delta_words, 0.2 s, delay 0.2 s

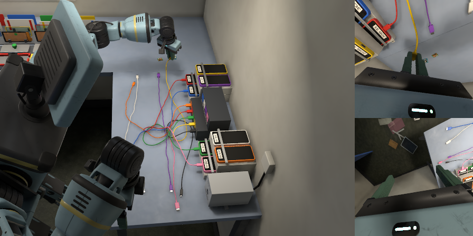R -75 802 414, 0 100 0, 7 0 100, 110. L 40 1050 1355, 15 97 21, -83 0 56, 11. Base. Camera 1184, 5 74 67, 100 -7 0

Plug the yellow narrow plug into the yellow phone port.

R right 0 L right 41 up 11 near 34 cw 24 close 11 B500500500
